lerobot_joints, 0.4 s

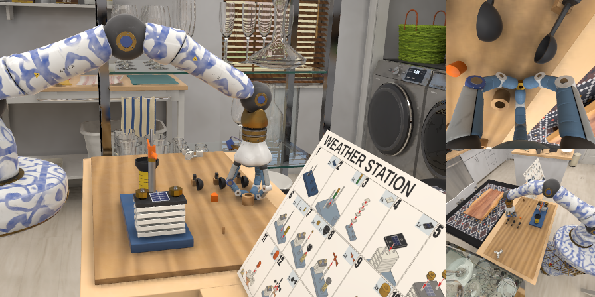R joints 8 60 10 61 -10 59 9, 665 -38 892, 0 0 -100, 99 -14 0, 11, tips 0 -14 132, 12 6 132, -11 6 132. Torso joints 580. Base. Camera 281 -1132 1336, 26 93 -27, 96 -26 3
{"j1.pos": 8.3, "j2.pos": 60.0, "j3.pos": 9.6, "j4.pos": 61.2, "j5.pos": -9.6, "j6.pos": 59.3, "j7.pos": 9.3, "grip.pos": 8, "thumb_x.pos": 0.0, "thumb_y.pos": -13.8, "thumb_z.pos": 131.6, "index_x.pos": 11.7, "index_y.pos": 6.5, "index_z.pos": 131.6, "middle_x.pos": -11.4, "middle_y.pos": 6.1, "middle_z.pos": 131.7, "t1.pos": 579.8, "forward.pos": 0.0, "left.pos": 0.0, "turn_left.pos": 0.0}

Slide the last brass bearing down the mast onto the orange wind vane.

{"j1.pos": 11.6, "j2.pos": 46.5, "j3.pos": 10.6, "j4.pos": 74.5, "j5.pos": -8.9, "j6.pos": 59.5, "j7.pos": 6.2, "grip.pos": 0, "thumb_x.pos": 0.0, "thumb_y.pos": -9.8, "thumb_z.pos": 129.2, "index_x.pos": 5.2, "index_y.pos": 3.3, "index_z.pos": 127.4, "middle_x.pos": -5.5, "middle_y.pos": 3.2, "middle_z.pos": 128.3, "t1.pos": 579.9, "forward.pos": 0.1, "left.pos": 0.1, "turn_left.pos": 0.0}
